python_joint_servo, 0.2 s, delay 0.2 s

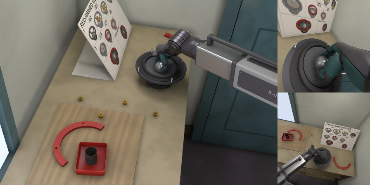R joints 24 81 127 -22 -50 38, 676 -324 91, -1 0 -100, 60 -80 0, 42, tips 16 17 122, 24 74 123, 6 75 123, -8 29 64, -17 31 57. Torso joints 703. Base. Camera 383 818 1059, 23 -68 -70, -92 -37 7
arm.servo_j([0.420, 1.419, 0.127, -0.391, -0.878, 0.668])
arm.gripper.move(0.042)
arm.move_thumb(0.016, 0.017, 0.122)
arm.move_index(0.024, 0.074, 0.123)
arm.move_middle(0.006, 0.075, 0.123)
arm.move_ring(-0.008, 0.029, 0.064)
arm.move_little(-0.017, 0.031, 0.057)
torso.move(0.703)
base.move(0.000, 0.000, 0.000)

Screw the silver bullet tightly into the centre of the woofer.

arm.servo_j([0.417, 1.420, 0.128, -0.399, -0.883, 0.683])
arm.gripper.move(0.047)
arm.move_thumb(0.016, 0.014, 0.122)
arm.move_index(0.024, 0.076, 0.123)
arm.move_middle(0.006, 0.077, 0.123)
arm.move_ring(-0.007, 0.029, 0.064)
arm.move_little(-0.018, 0.031, 0.057)
